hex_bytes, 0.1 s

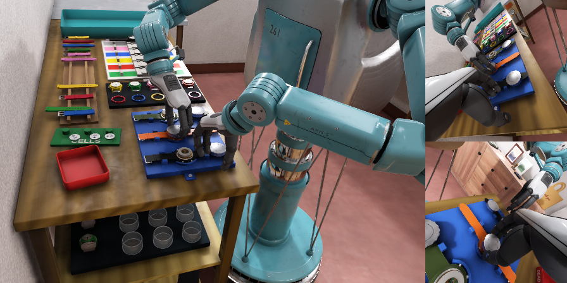R -44 459 701, -1 100 0, 59 1 -81, 37, tips 16 21 124, 24 72 125, 6 73 125. L 50 440 570, 0 100 0, 66 0 -75, 50, tips 15 -14 125, 24 -79 125, 6 -79 126. Base. Camera 1297, 6 57 82, 99 -11 0

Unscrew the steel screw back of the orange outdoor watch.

8068078007FF7F76E2C547FF79881A80E83D80B80084780E8008008008008008007B0800800800800800800800800800800800800
